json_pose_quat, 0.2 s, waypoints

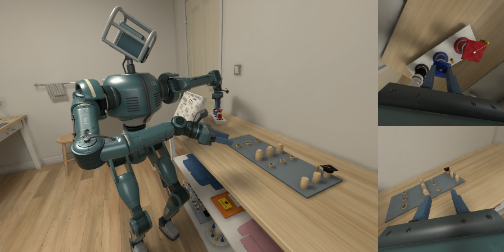R 509 141 190, 59 73 -34, 77 -64 -3, 48. L -42 775 119, 0 0 -100, 10 -99 0, 26. Base. Camera 873 -389 484, -70 62 -34, 68 73 -5
{"right": {"position": [0.509, 0.141, 0.190], "rotation": [0.255, -0.743, -0.341, -0.516], "gripper": 0.048}, "left": {"position": [-0.042, 0.775, 0.119], "rotation": [0.001, -0.999, -0.051, -0.002], "gripper": 0.026}, "base": [0.000, 0.000, 0.000]}

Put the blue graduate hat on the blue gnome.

{"right": {"position": [0.509, 0.142, 0.190], "rotation": [0.254, -0.743, -0.342, -0.516]}, "left": {"rotation": [-0.001, -0.999, -0.052, -0.003]}}
